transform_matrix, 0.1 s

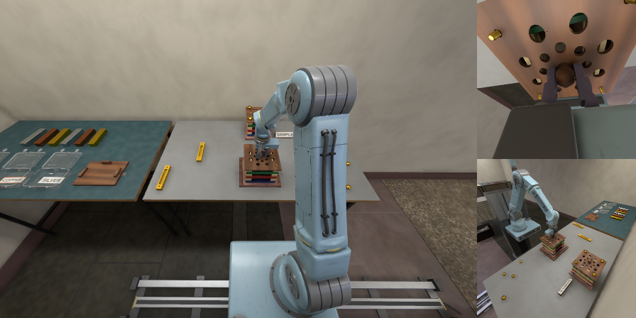R 540 83 157, 1 1 -100, 0 -100 -1, 24. Base. Camera 18 184 713, 66 0 -75, 0 -100 0
matrix: 1.000 -0.002 0.006 0.540 -0.002 -1.000 0.011 0.083 0.006 -0.011 -1.000 0.157; gripper: 0.024
base: 0.000 0.000 0.000

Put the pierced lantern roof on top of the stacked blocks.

matrix: 1.000 -0.002 0.006 0.541 -0.002 -1.000 0.011 0.083 0.006 -0.011 -1.000 0.157; gripper: 0.033
